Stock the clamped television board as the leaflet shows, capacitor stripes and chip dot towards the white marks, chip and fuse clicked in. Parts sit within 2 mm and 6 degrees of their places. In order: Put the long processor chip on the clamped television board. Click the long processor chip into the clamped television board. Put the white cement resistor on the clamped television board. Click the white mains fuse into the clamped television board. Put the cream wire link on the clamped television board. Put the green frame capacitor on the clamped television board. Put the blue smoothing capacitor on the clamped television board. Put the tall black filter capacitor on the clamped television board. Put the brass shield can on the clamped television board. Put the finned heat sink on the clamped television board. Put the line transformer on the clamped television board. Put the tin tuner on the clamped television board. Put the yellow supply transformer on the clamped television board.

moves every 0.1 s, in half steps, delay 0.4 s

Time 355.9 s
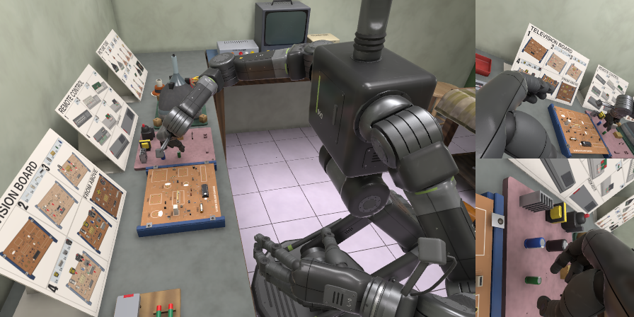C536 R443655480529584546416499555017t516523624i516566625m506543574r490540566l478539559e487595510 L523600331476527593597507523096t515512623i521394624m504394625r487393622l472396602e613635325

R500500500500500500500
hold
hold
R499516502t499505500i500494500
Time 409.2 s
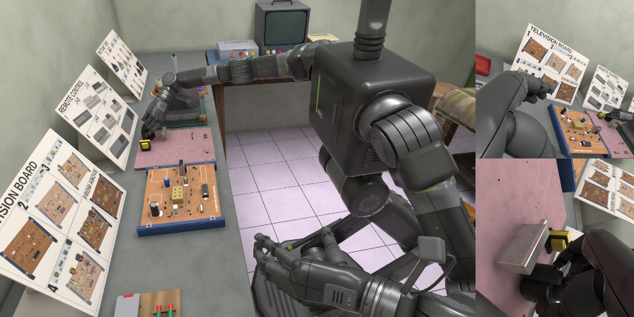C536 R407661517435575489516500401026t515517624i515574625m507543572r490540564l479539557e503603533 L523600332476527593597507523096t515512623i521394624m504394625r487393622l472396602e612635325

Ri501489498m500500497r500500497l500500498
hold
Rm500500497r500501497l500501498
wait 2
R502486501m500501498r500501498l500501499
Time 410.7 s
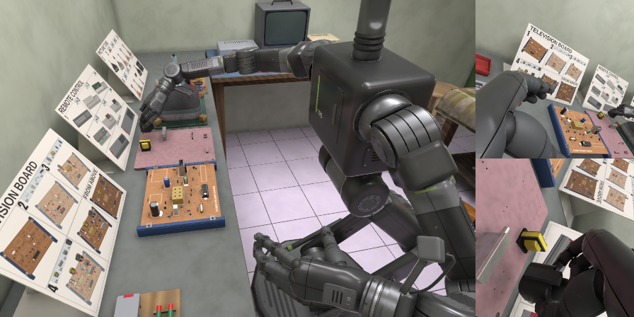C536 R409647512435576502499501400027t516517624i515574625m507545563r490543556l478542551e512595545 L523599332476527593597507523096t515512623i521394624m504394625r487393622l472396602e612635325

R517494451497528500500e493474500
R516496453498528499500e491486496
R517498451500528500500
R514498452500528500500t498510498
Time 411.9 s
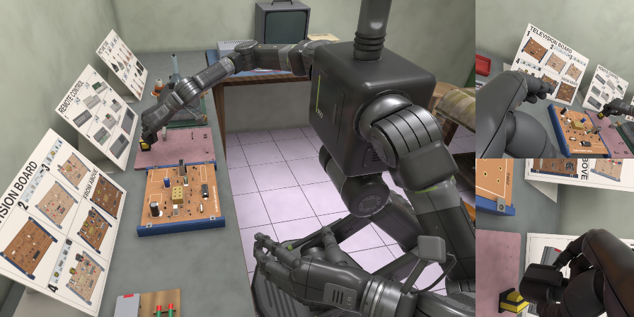C536 R420644482449576541438501421027t514517624i515573625m507545562r489543556l478542551e509593543 L523599332476527593597507523096t515512623i521394624m504394625r487393622l472396602e612635325

R527520419503554500500e454516367
R521532439503542500500
R513538465501526498500
R506536485501514498500
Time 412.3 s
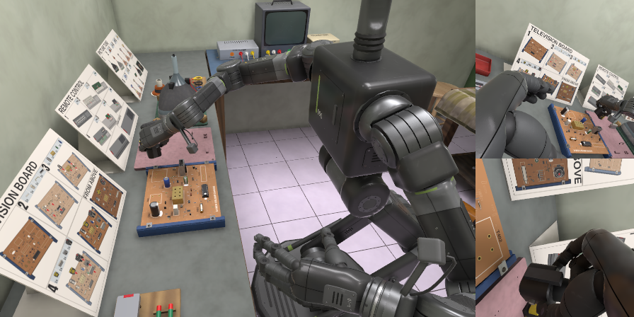C536 R428645458476576561407500463027t514517624i515573625m507545562r489543556l478542551e490604512 L523600331476527593597507523096t515512623i521394624m504394625r487393622l472396602e612635325

R501522498
Rt501511499
hold
R500496500500500500500
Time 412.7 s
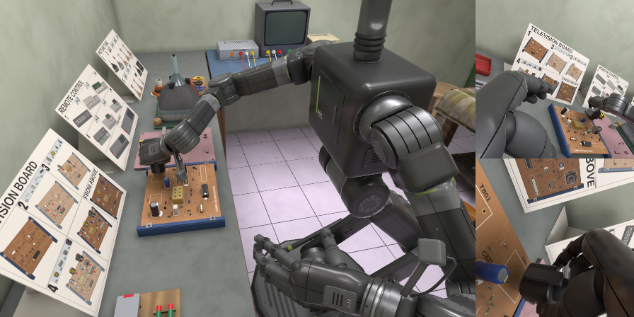C536 R431652450490575565401501484027t514517624i515573625m507545562r489543556l478542551e488608496 L523600331476526593597507523096t515512623i521394624m504394625r487393622l472396602e612635325

hold
R500498500500502500500
R500500497502504501500
R500502497
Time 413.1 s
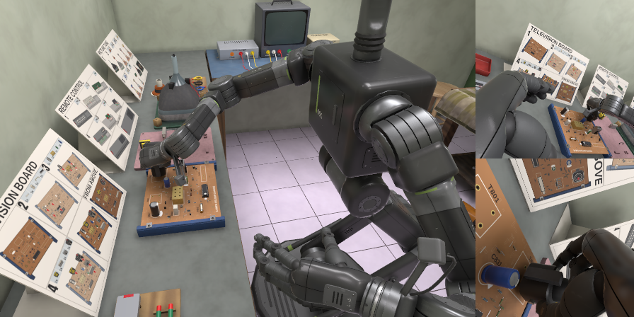C536 R431653449490575566401501484027t515517624i515573625m507545562r489543556l478542551e488609495 L523600331476527593597507523096t515512623i521394624m504394625r487393622l472396602e613635325

R500502497
R500502500
R500504500
R500508503
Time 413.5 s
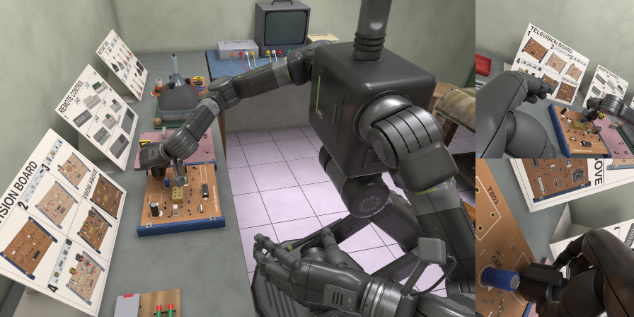C536 R431654449491574566401501486027t515517624i515573625m507545562r489543556l478542551e488609494 L523600331476527593597507523096t515512623i521394624m504394625r487393622l472396602e613635325

R500508503
R500506503
hold
hold
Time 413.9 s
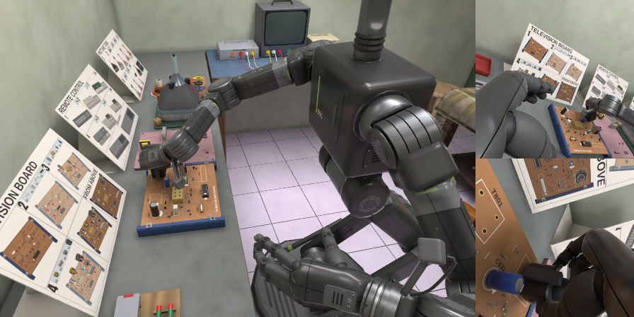C536 R431655448491574566401501486027t515517624i515573625m507545562r489543556l478542551e488610493 L523600331476527593597507523096t515512623i521394624m504394625r487393622l472396602e613635325

R500498503t499508499i501492499
R499496502t500503500i501497500
Rt500499500i500501500
R499496502t500499500i500501500
Rt500498500i500502500
R500496503t500498500i500502500
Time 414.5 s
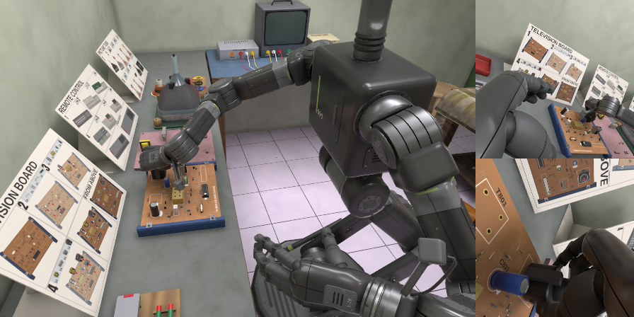C536 R431656449491574566401501486027t515517624i515574625m507545562r489543556l478542551e488610493 L523600331476527593597507523096t515512623i521394624m504394625r487393622l472396602e613635325

R500494503t500496500i500505500m500499502r500499501l500499501
R502492501t500498500m500499505r500499502l500500503
R500478500m500499506r500498506l501498505
R499464502m500500506r500499504l501499503
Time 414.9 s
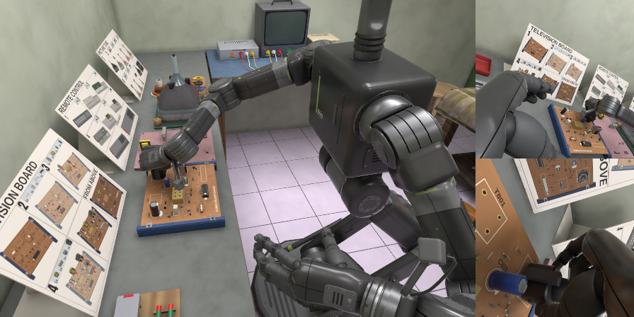C536 R431655449491574566401500486031t515515625i515575625m507545562r489543556l478542551e488610493 L523600331476527593597507523096t515512623i521394624m504394625r487393622l472396602e612635325

R499456502i500501500m500500506r501498504l501498505
R502460501m500500505r501498503
R502472501r500499503
Rm500500502r500500502l500500502
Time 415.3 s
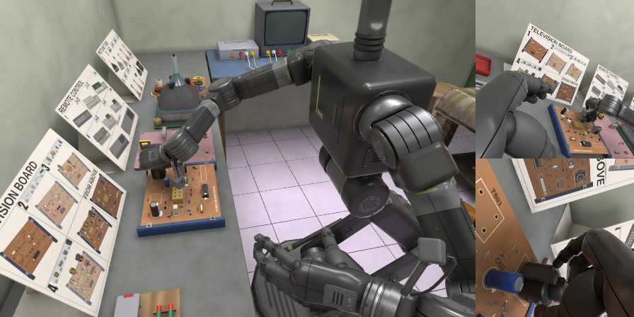C536 R431652448491574566401500486035t515512625i515580625m507544568r490541560l478540555e487608494 L523600331476526593597507523096t515512623i521394624m504394625r487393622l472396602e612635325

hold
Rr500501502
hold
R499500516t500505500i500495500e500492514
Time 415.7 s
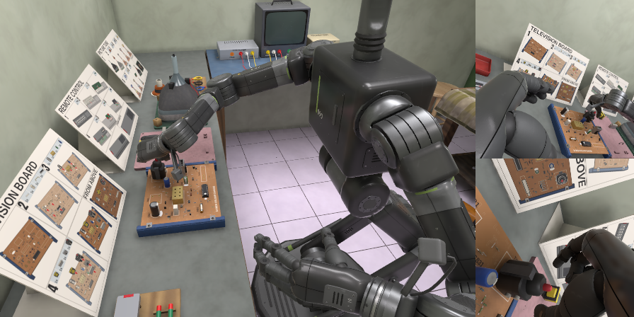C536 R431646449491574566401500486035t515512625i515581625m507544573r490539564l479539559e486606494 L523600331476526593597507523096t515512623i521394624m504394625r487393622l472396602e612635325

R495500538
R490500566497500500500i500495500
R489504585t500504500i500495500
R487506598496500499500t500504500i500495500
R488506604t500504500
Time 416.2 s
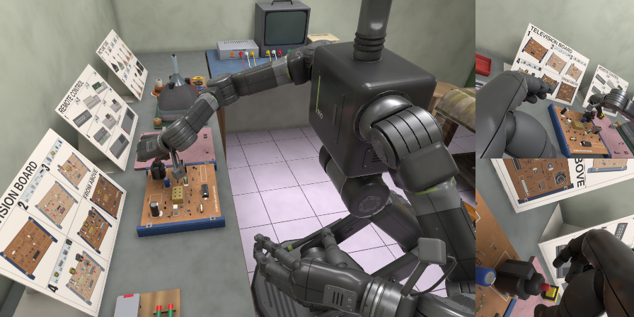C536 R431646450491574566401500486032t515514625i515578625m507544574r490540566l478539560e487605497 L523600331476526593597507523096t515512623i521394624m504394625r487393622l472396602e613635325

R488506604497498500500t500504499i500496499e533486585
R487504606497498500500t501516497i502485497m500500498r500500498l501500498e534482580
R484504606t500504499i500497499m499500500r499500500l501500500e538482578
R486506607496500499500t500510498i501491498m500500498r500500498l500500498e542484573
